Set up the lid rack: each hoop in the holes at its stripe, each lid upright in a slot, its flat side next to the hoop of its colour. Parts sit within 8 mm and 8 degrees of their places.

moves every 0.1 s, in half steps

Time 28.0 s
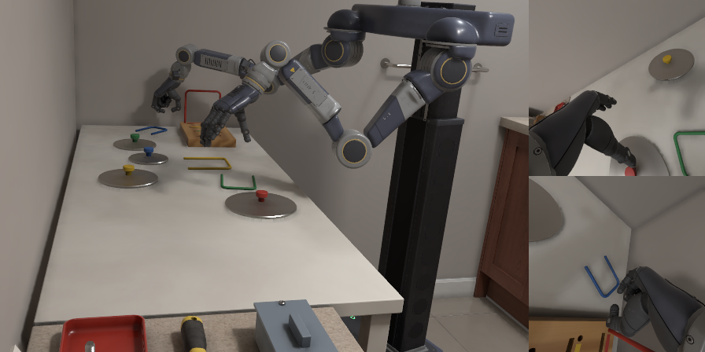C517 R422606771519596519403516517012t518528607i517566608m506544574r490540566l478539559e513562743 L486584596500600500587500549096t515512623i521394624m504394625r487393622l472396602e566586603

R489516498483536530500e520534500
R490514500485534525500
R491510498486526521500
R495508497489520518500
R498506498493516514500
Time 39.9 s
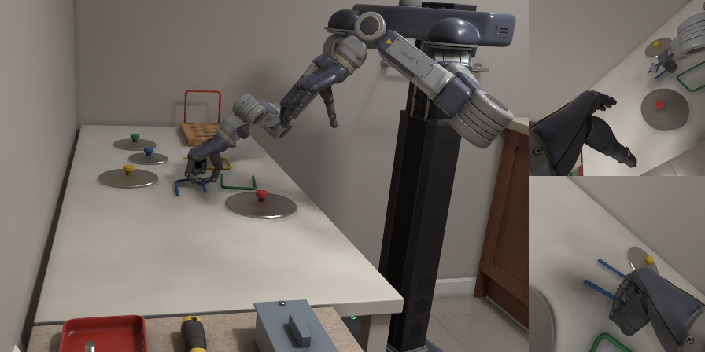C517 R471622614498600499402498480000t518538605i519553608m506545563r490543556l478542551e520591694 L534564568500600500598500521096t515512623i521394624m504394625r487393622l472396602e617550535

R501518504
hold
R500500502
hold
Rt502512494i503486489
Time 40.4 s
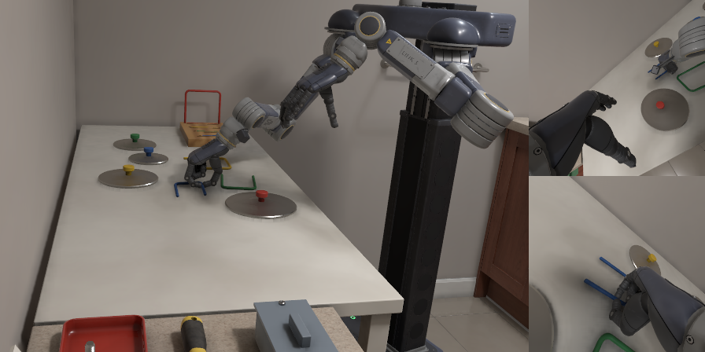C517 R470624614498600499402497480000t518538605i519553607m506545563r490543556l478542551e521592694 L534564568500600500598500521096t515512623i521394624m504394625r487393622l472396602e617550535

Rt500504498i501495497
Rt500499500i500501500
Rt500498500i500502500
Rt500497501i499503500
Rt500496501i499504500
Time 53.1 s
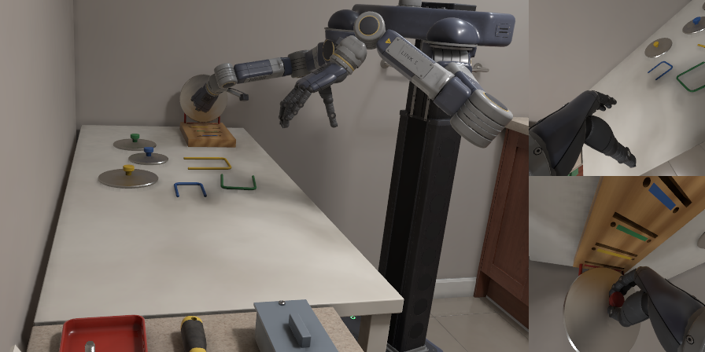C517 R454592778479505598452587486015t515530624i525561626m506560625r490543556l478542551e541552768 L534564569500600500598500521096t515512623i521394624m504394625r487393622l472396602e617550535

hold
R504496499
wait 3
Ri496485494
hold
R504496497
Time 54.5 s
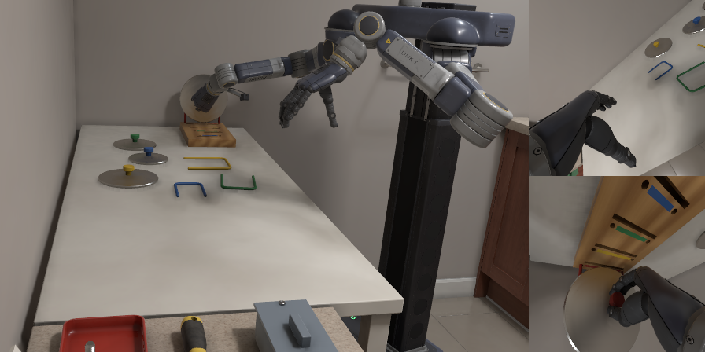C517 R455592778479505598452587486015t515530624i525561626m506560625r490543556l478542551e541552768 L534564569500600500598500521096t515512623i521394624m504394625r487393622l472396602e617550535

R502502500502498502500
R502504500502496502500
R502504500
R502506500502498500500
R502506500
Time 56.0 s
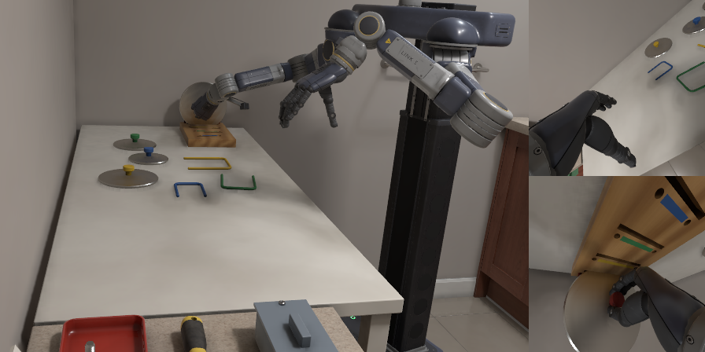C517 R454599778477503597452587486015t515530624i525561626m506560625r490543556l478542551e542555767 L534564569500600500598500521096t515512623i521394624m504394625r487393622l472396602e617550535

R502504500
hold
hold
R504498499t503514496i497488496m500496498
Rt501505499i499496499m500499499
Rt500499500i500501500m500501500
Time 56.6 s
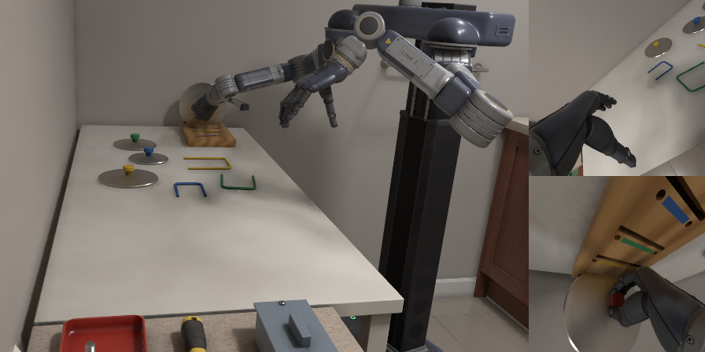C517 R454599778477503597452587486016t514529624i524561626m506560625r490543556l478542551e542556767 L534564569500600500598500521096t515512623i521394624m504394625r487393622l472396602e617550535

Rt500498500i500502500m500502500
Rt500497500i500503500m500503500
Rt500496500i500504500m500504500
Rt501490500i500513499m500513500r500498504l501498502
Ri500513499m500514500l500499503
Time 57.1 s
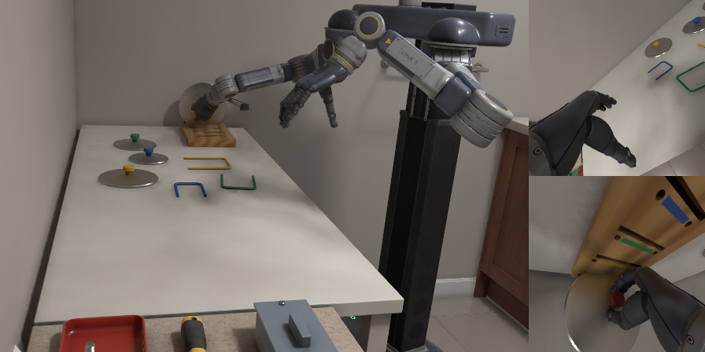C517 R454599778477503597452587486034t515521624i524571625m506570625r490542558l479541552e542556767 L534564568500600500598500521096t515512623i521394624m504394625r487393622l472396602e617550535

Rt501496500i499507500m500510500r500498507l500498506
Ri499500500m500502500r500500504
R504498497t500501500m500498500r500500502l500500503
R507498482r500500502l501500502
R510498467r500499503
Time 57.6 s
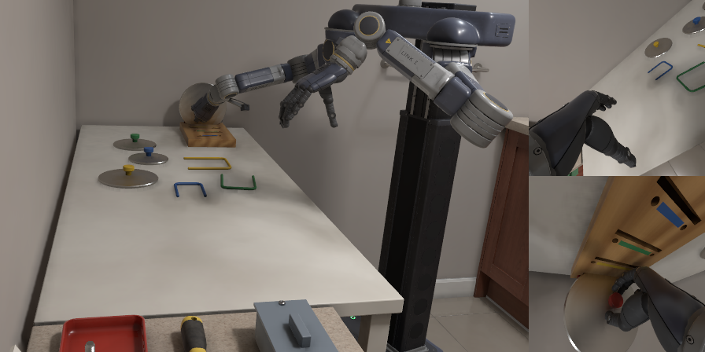C517 R455599775477503597452587486039t515520624i524574625m506574625r490541564l478539558e541556767 L534564569500600500598500521096t515512623i521394624m504394625r487393622l472396602e617550535

R515494452r500500502
R516490446r500500502l500500501
R514478457
R509470472
R506478489
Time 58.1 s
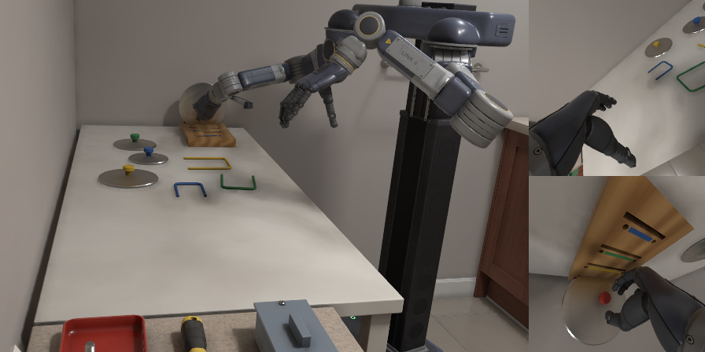C517 R458595764477503597452587486039t515520624i524574625m506574625r490540566l478539559e538557765 L534564568500600500598500521096t515512623i521394624m504394625r487393622l472396602e617550535

R504490497
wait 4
R502500500
R502500502
hold
hold
hold
Rt500499500i500501500m500499500
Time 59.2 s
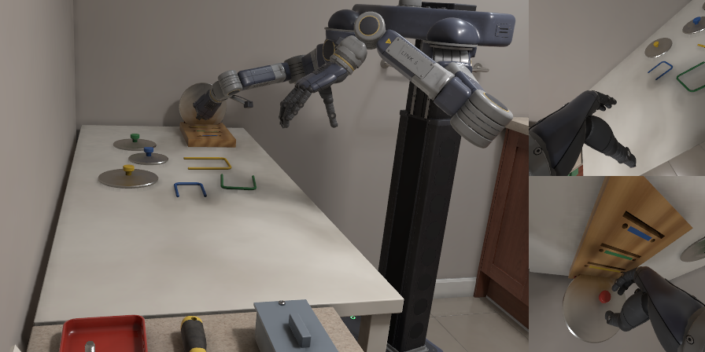C517 R458594765477503597452587486039t515520624i524574625m506574625r490540566l478539559e538556765 L534564568500600500598500521096t515512623i521394624m504394625r487393622l472396602e617550535

Rt500493501i499509502m499491496
Rt500482501i496521501m499478480
Rt500475500i495523500m500472461
Rt500476498i494521497m500482457
Ri495511497m501493473
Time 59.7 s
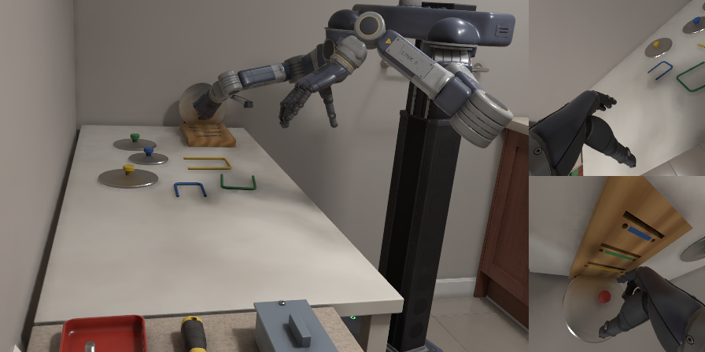C517 R458594765477503597452587486066t515492624i517603625m506544580r490540566l478539559e538556765 L534564568500600500598500521096t515512623i521394624m504394625r487393622l472396602e617550535

Ri497505498
Rm500500497
hold
Rm500500499
hold
R502498500t500504501i500498500
R505480495496502501500t500515501i500490501e496488503
R510454490492504502500t500516499i500488501e497478507
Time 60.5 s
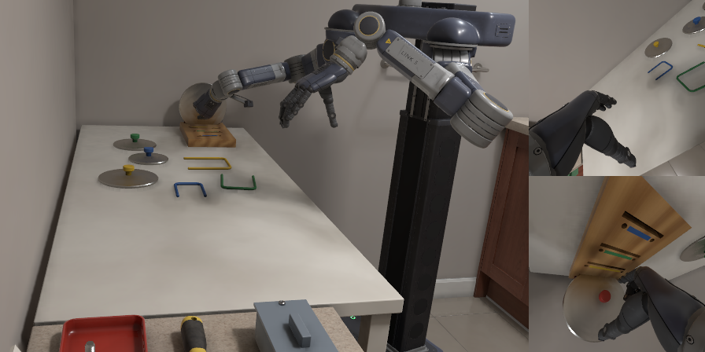C517 R458593764478504597452587485063t515494624i515600626m506543575r490540566l478539559e538555766 L534564568500600500598500521096t515512623i521394624m504394625r487393622l472396602e617550535

R517424482484506503500t500512496i500489499e500472508
R523402473476510505500t500510490i500489490
R533402459469514506500t500511485i500487483
R540416443459516508500t501510487i501490485
R539444431455518509500t501512492i501491492
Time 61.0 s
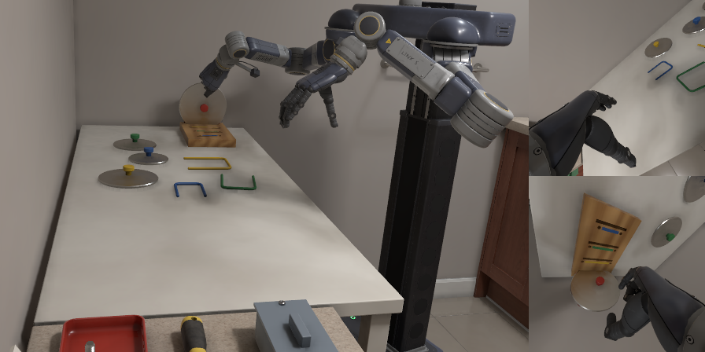C517 R465571754486528595445578469030t516515609i516578610m506543575r490540566l478539559e537550767 L534564568500600500598500521096t515512623i521394624m504394625r487393622l472396602e617550536

R538478425453520507500t501510497i501490498e477512486
R535504420451522508500t501505499i501494499e485496495
R534518416451522508500i500495500e492486500
R532520412451520510500t500499500i500497500e496480501
R527518409451520510500e498490502
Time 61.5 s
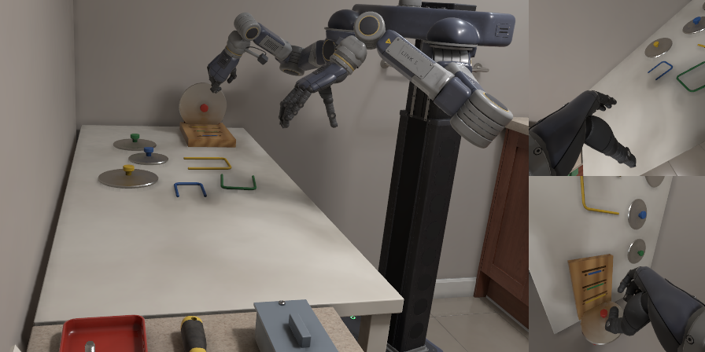C517 R475573731498567574432554449017t517524606i517568608m506543574r490540566l478539559e534549766 L534564568500600500598500521096t515512623i521394624m504394625r487393622l472396602e617550535

R525514408451520508500t500503500i500499500e492516491
R522510406451520508500t500502499i500497499m500500499e488542482
R518516405451520508500t500501500i500499500m500501500e489558476
R514526406451520508500t500501499i500498499e497566474
R511546412453518509500t500501500i500501500m500500501
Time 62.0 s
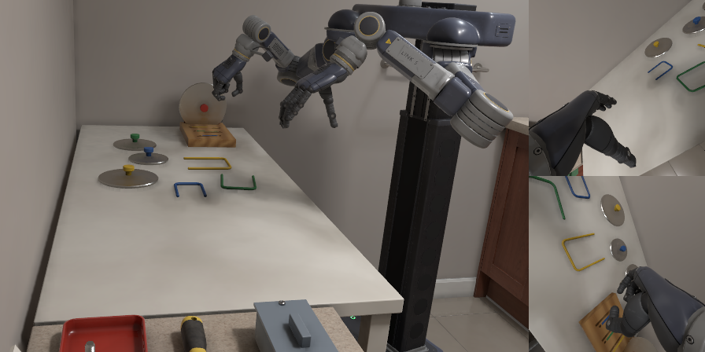C517 R480579703502593535419522446014t517525606i517566608m506544574r490540566l478539559e532560761 L534564568500600500598500521096t515512623i521394624m504394625r487393622l472396602e617550535

R511570420457516508500
R508586435463514507500
R504594450471512506500
R505584464478508504500e571570468
R503568475486506503500e559546476
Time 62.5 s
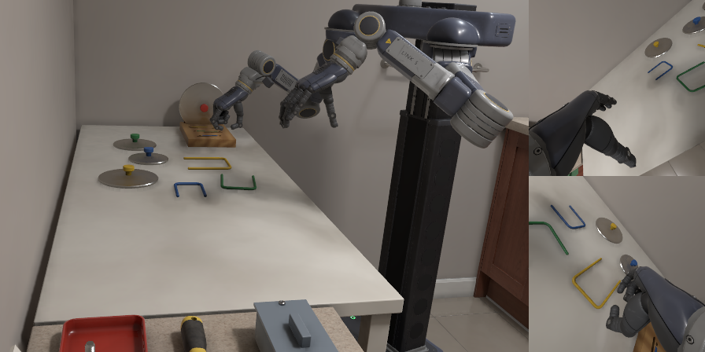C517 R481601685499600504412501452014t517526606i517567608m506543575r490540566l478539559e548584751 L534564568500600500598500521096t515512623i521394624m504394625r487393622l472396602e617550535

R503552485491504504500e545532479
R502540489494502503500
R501524496496500501500
R502508500
hold
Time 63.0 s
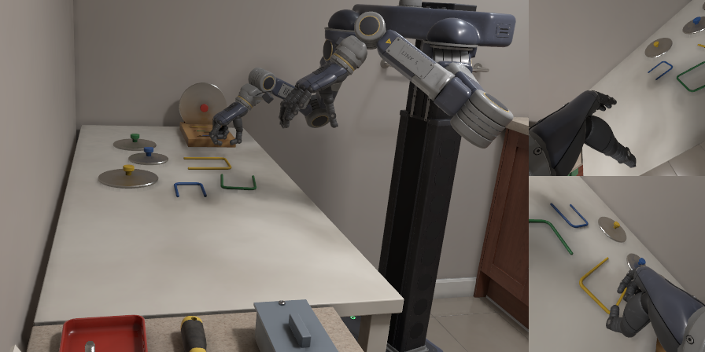C517 R481611682498600499411497454014t517526606i517567608m506543575r490540566l478539559e556590748 L534564568500600500598500521096t515512623i521394624m504394625r487393622l472396602e617550535

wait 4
R500500502
hold
hold
R503524504
R505546503
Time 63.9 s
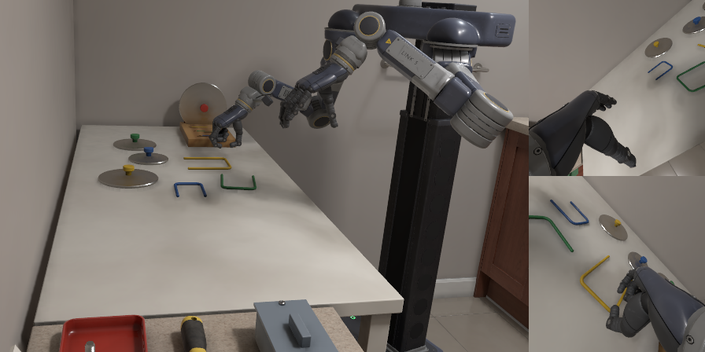C517 R481614683498600499411497454014t517526606i517567608m506543575r490540566l478539559e557590747 L534564568500600500598500521096t515512623i521394624m504394625r487393622l472396602e617550535

R505548503e522498506
R503540504e506482521
R502532502e498478523
R502524500e493482518
R502518502e493486514
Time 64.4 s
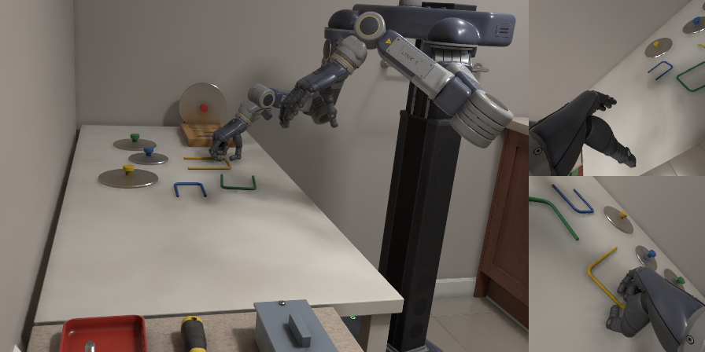C517 R482624683498600499411497454014t517526606i517567608m506543575r490540566l478539559e560587751 L534564568500600500598500521096t515512623i521394624m504394625r487393622l472396602e617550535

R502512502e494488511
R502506500e495492505
hold
Rt501500501
hold
Rt501503501i500497501
Rt501504501i500496501
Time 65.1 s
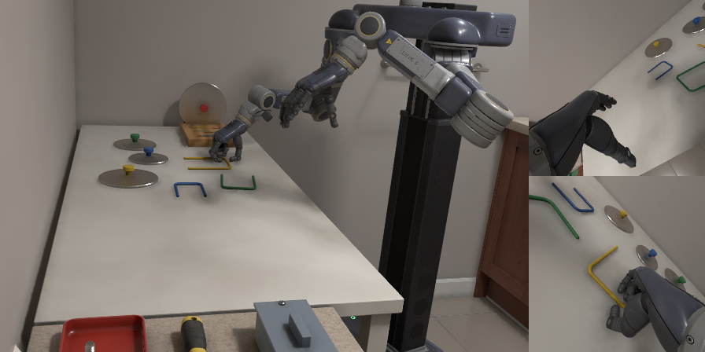C517 R482624683497600499411497454013t517527606i517566607m506543575r490540566l478539559e559585753 L534564568500600500598500521096t515512623i521394624m504394625r487393622l472396602e617550535

Ri501495501
Rt501503500i501495500
R502506502i500495500
Rt500502500i500495500
Rt500503501i500496501
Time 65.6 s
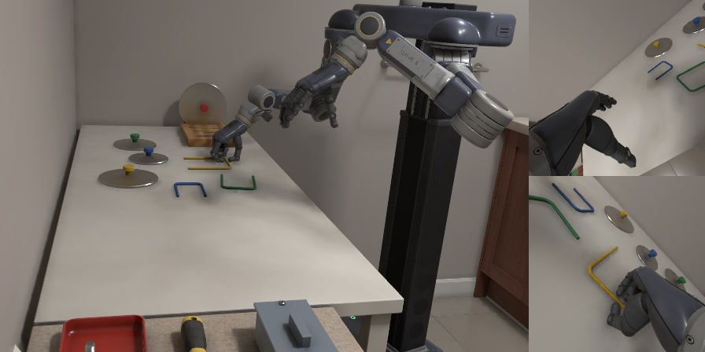C517 R482625683497600498411497454005t517531605i518559607m506543575r490540566l478539559e559585753 L534564568500600500598500521096t515512623i521394624m504394625r487393622l472396602e617550535

Rt500503501i500496501
Rt500504501i500496501
Ri500495500
Rt500503500
Rt501502498i501497498m500500499
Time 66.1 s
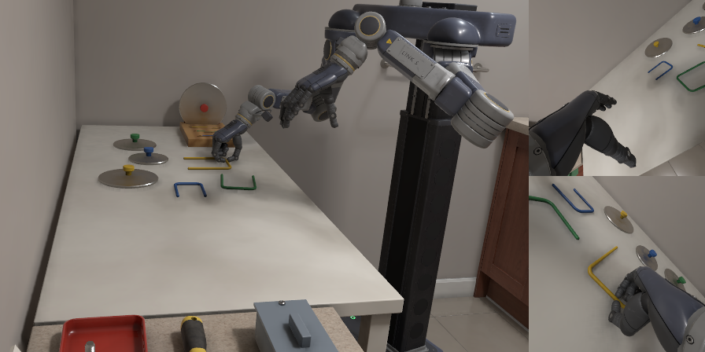C517 R482624683497600498411497454000t517535606i519555608m506543574r490540566l478539559e559585753 L534564568500600500598500521096t515512623i521394624m504394625r487393622l472396602e617550535

Rt501509494i502491494m500500497r500500497l500500498
Rt502516490i503485490m500500497l501500497
Rt502517490i503484490m500500497r500500497
R502496502t502518490i503484490m500500497r500500497l501501498e491494506
R504488501i503483490m500500497r500500497l501500498e484484513
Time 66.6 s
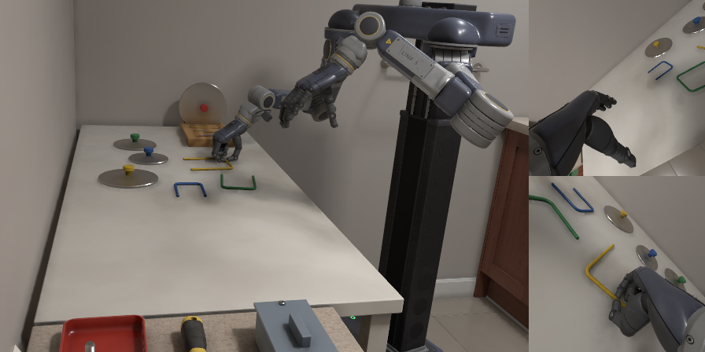C517 R482625683498600499411497454000t518537605i519553607m506543570r490540562l479540556e558585754 L534564568500600500598500521096t515512623i521394624m504394625r487393622l472396602e617550535

R502476502m500500497r500500497l500500498e477474519
R500466502i503483488m500500497r500500497l500500498e476476515
R502456500
R502450500m500500497r500501497l500501498
R502450500
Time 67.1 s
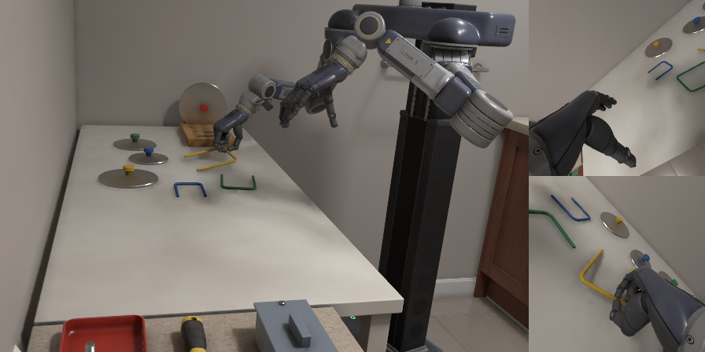C517 R482615683498600499411497454000t517537605i519553608m506543566r490540558l479540553e553579757 L534564568500600500598500521096t515512623i521394624m504394625r487393622l472396602e617550535

R502456500
R502474500m500501498r499501499l500501499
hold
R502498502
Rr500502499l500500499
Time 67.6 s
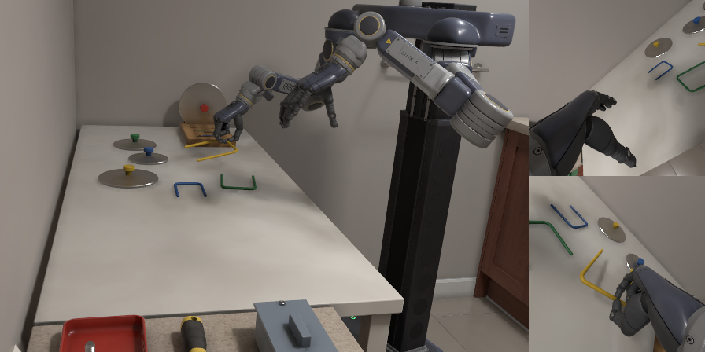C517 R482609683498600499411497454000t517537605i519553608m506544563r490542557l478542552e551578758 L534564568500600500598500521096t515512623i521394624m504394625r487393622l472396602e617550535

R501496504502500500500
R496478513506496497500
R491454524511492494500
R481434540520486490500
R476424556528478486500e432404526
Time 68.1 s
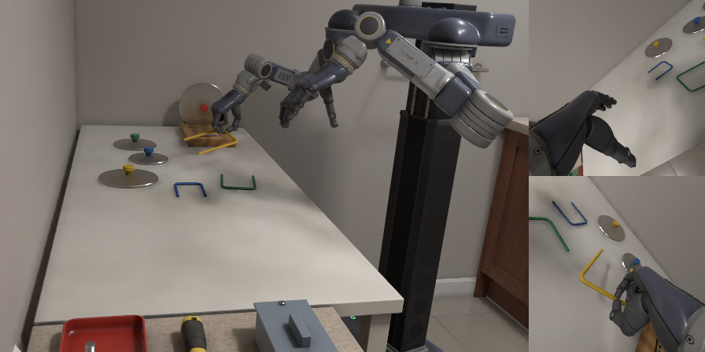C517 R479600689502600508414506449000t517537605i519553608m506544563r490543556l478542551e542569761 L534564568500600500598500521096t515512623i521394624m504394625r487393622l472396602e617550535

R472424567533474483500e437394521
R469432571535472481500e442402507
R470444573537472481500e453414501
R472454573537472481500
R472462575539472480500
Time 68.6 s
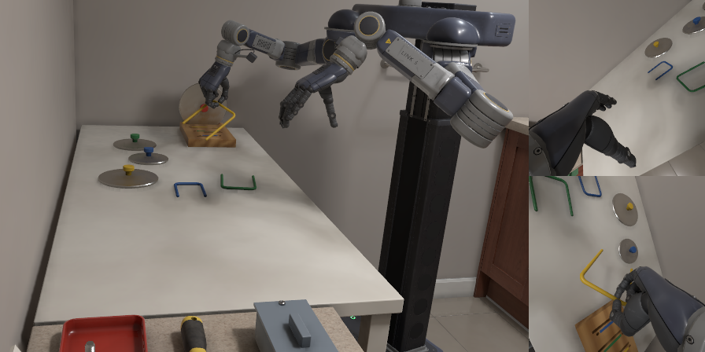C517 R471583710513589543434540436000t517537605i519553608m506544563r490543556l478542551e528543764 L534564568500600500598500521096t515512623i521394624m504394625r487393622l472396602e617550535

R470468577539472480500
R470472575537472481500
R472472575537470482500e477448484
R472472577539470482500e478446482
R473474579539472482500e480456481
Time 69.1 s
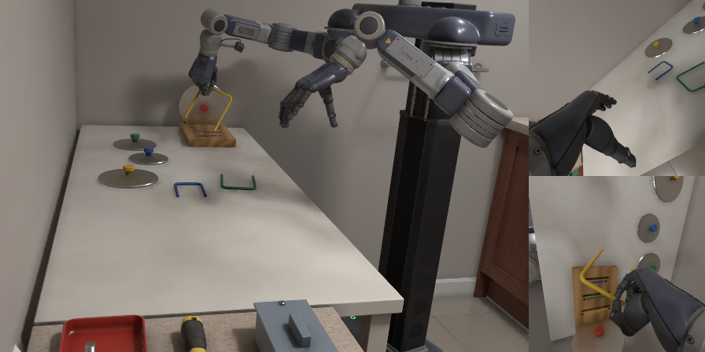C517 R463574732511565575462573443000t517537605i519553608m506544563r490543556l478542551e521528760 L534564568500600500598500521096t515512623i521394624m504394625r487393622l472396602e617550535

R474478576539472480500e482464481
R474484576539470480500
R475496578537470481500
R475508578537472482500t504517490i504483486m500501500
R478524574535472483500
